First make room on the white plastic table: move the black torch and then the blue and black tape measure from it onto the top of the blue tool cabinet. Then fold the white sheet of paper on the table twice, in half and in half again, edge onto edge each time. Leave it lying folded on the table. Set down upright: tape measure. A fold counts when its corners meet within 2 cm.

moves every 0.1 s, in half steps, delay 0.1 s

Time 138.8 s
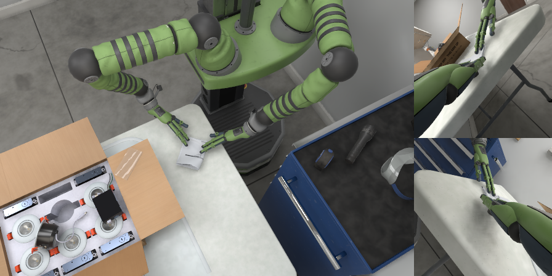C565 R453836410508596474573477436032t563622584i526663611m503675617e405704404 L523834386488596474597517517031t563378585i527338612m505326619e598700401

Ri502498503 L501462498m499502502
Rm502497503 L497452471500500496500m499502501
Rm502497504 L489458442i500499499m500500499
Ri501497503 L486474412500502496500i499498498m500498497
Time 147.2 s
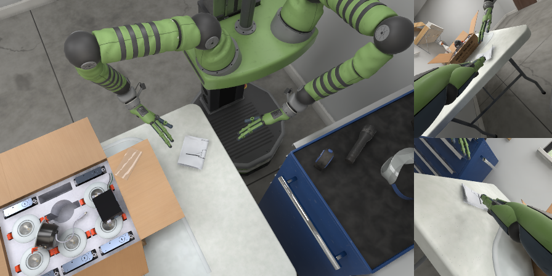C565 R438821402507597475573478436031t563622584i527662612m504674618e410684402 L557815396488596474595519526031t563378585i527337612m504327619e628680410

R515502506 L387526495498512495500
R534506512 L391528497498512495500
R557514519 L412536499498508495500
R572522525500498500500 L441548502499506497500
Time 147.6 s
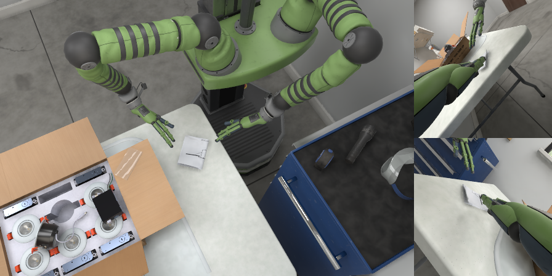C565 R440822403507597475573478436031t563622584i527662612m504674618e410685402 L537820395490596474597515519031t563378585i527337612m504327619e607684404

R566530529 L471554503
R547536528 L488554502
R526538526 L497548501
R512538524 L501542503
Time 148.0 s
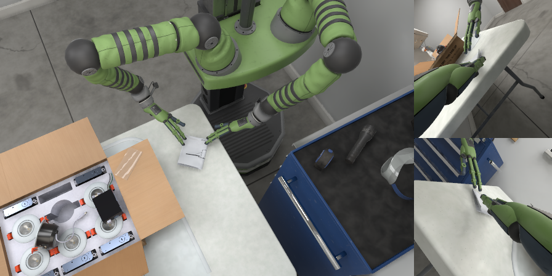C565 R451827407507597475574478436031t563622584i527662612m504674618e408693402 L528829395491596474598513516031t563378585i527337612m504327619e597692402

R508532523 L501528503
R506528522 Li501501501
R506524522
R505520524 L501506503i502504504m501503504
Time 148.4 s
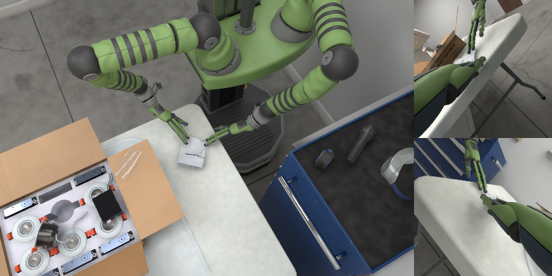C565 R453834411508597475574478436031t563622584i527662612m504674618e405701404 L528834395489596474597516516034t563378585i526334609m503324616e598698401

R505514519 Li502505505m501504505
Ri500500501m501499501 Li503506506m501505506
Li503506506m501505506
Ri501498503m502498503 Li503506507m501505506
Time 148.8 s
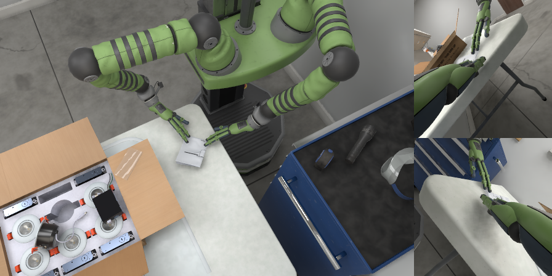C565 R454836414508596474573477436033t563622584i527664610m503676616e404706406 L528835395488596474597517516033t563378585i526336609m504324616e599699401

R502500501501498503500i501497503m502497504 Li503506507m501505506
Ri501497503m502497504 Li503506507m501505506
Ri501497503m503497504 Lm501506507
Ri501497503m503497504 Li504507507
Ri501497503m503496504 Li504507508
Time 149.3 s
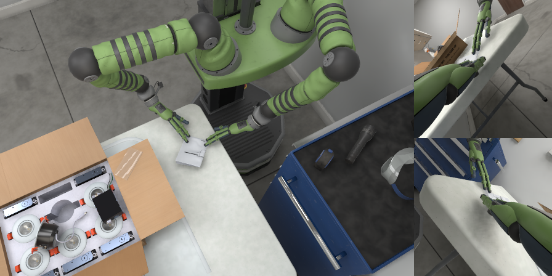C565 R454836414509596474573476436032t563622584i527663611m503675618e404706406 L527834394487596473597517516032t563378585i526337610m505325618e599699401

R501502503
Rm503496504 Lm500506506
Ri501498503
R499502502m504496504 Lm500506506
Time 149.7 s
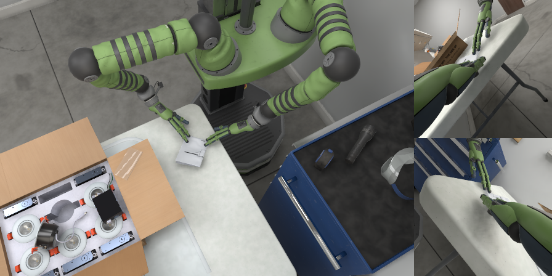C565 R454836414509596474573476436031t563622584i527662612m503674618e404706406 L527834394487595473597518516031t563378585i527337612m505326618e600699401

Li504507507
Rm503496505 L506492502
Ri500497503m503496505 L507472503i504507507
Ri500497504 L514450503i503506507m499505506
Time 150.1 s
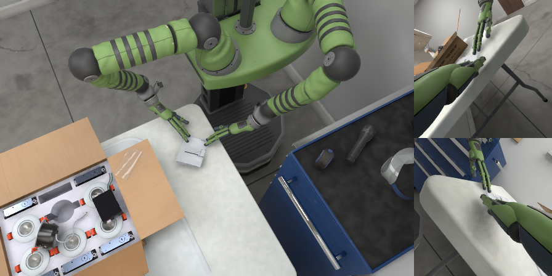C565 R454836414509596474573476436032t563622584i528663612m505675618e404706406 L527834395487596474597518516030t563378585i527338612m505327619e600699401

L524434503500498494500
R499490502i499497504 L552436504501494498500i498496496m499498498
R499476502i499497503m502495506 L586448507501490503500i497494494m500496495
R500462500i499498501 L611460508500488504500m500496495
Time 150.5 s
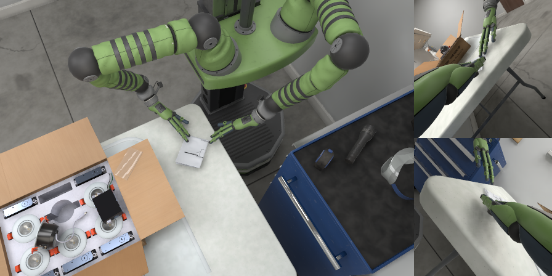C565 R454836414509596474573476437030t563622584i528661614m506673620e404706406 L534823395490596474597515518027t563378585i529341616m504330623e601687403

R500456500m500499501 L620464508501488507500i499498497m500497497
R487454490i500502497m498503496 L620466508501488507500
R465456475i500502498 L619466509501488507500
R444460458m498503497 L615466510500488504500
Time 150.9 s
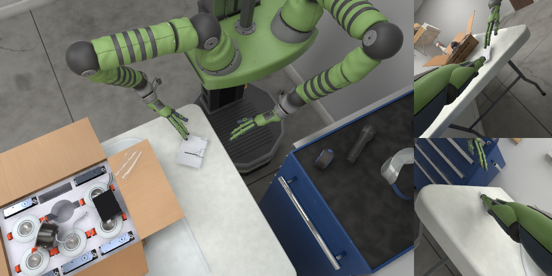C565 R452828413508596475574478436029t563622584i527661613m505672621e406697405 L555816396488596474595519526031t563378585i527338612m504326619e623682407

R432466449 L609468507500490504500
R437474453 L590474506500492504500
R450480463 L569482504500494504500
R470488477 L541488506501496503500
